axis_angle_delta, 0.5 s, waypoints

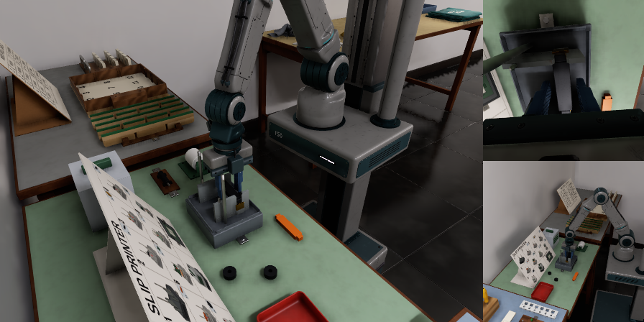R 474 72 89, 0 0 -100, -99 11 0, 38. Base. Camera 853 615 610, -51 -66 -55, -78 62 -2

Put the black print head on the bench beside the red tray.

position: 0.0 0.0 0.0; rotation: 0.01 -0.82 0.57 0.1; gripper: 0.0
base: 0.0 0.0 0.0
